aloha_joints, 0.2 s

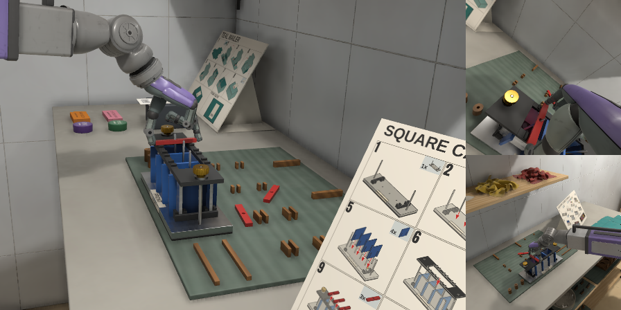R joints -14 84 70 -15 -50 27, 692 139 930, -1 2 -100, 99 -12 -1, 48, tips 15 1 122, 15 96 121, 7 32 73, -8 29 66, -17 31 59. Torso joints 690. Base. Camera 343 -800 1229, 43 84 -32, 90 -44 4
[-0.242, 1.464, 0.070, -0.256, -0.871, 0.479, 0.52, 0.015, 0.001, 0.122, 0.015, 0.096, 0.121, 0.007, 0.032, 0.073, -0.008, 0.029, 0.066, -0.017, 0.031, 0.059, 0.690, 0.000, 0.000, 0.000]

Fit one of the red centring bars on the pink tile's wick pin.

[-0.241, 1.456, 0.069, -0.250, -0.861, 0.474, 0.35, 0.015, 0.009, 0.123, 0.015, 0.090, 0.122, 0.007, 0.032, 0.073, -0.008, 0.029, 0.065, -0.016, 0.031, 0.059, 0.690, 0.000, 0.000, 0.000]
